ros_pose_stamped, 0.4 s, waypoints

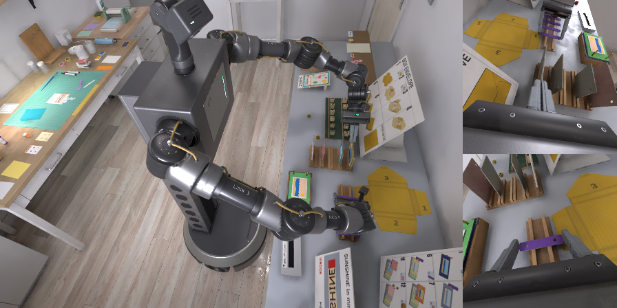R 623 -38 29, -1 77 -64, 100 2 0, 85. L 636 224 90, 2 -77 -64, -100 -2 0, 2. Base. Camera 397 -610 1018, -24 57 -79, 96 24 -12
right_pose: {position: {x: 0.6231, y: -0.0379, z: 0.0292}, orientation: {x: -0.636, y: -0.645, z: -0.296, w: 0.303}}
right_gripper: {position: 0.0851}
left_pose: {position: {x: 0.6361, y: 0.2237, z: 0.0901}, orientation: {x: 0.646, y: -0.634, z: 0.305, w: 0.296}}
left_gripper: {position: 0.0016}
base: {forward: 0.0000, left: 0.0000, turn_left: 0.000}

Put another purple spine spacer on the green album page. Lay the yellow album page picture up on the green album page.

right_pose: {position: {x: 0.6231, y: -0.0379, z: 0.0792}, orientation: {x: -0.637, y: -0.645, z: -0.295, w: 0.302}}
right_gripper: {position: 0.0811}
left_pose: {position: {x: 0.6361, y: 0.2237, z: 0.1401}, orientation: {x: 0.646, y: -0.636, z: 0.301, w: 0.297}}
left_gripper: {position: 0.0000}
base: {forward: 0.0000, left: 0.0000, turn_left: 0.001}
